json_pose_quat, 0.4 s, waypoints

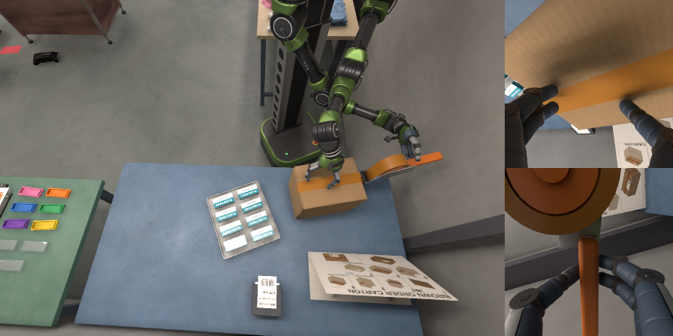R 740 64 1058, 95 -32 -5, 2 20 -98, 16, tips 0 -17 144, 12 17 147, -12 16 145. L 657 -324 1010, 24 -35 -91, 75 66 -6, 74, tips 0 47 145, 12 -45 147, -12 -44 147. Base. Camera 882 -696 1910, -40 14 -91, 39 92 -3
{"right": {"position": [0.740, 0.064, 1.058], "rotation": [0.455, -0.362, 0.626, -0.519], "gripper": 0.016, "thumb": [0.000, -0.017, 0.144], "index": [0.012, 0.017, 0.147], "middle": [-0.012, 0.016, 0.145]}, "left": {"position": [0.657, -0.324, 1.010], "rotation": [0.185, 0.395, 0.893, -0.115], "gripper": 0.074, "thumb": [0.000, 0.047, 0.145], "index": [0.012, -0.045, 0.147], "middle": [-0.012, -0.044, 0.147]}, "base": [0.000, 0.000, 0.000]}

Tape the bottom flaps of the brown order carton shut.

{"right": {"position": [0.741, 0.084, 1.027], "rotation": [0.385, -0.422, 0.585, -0.576], "gripper": 0.002, "thumb": [0.000, 0.002, 0.136], "index": [0.012, -0.004, 0.139], "middle": [-0.012, -0.002, 0.138]}, "left": {"position": [0.656, -0.323, 0.995], "rotation": [0.181, 0.398, 0.891, -0.122], "thumb": [0.000, 0.046, 0.145], "middle": [-0.012, -0.045, 0.147]}}
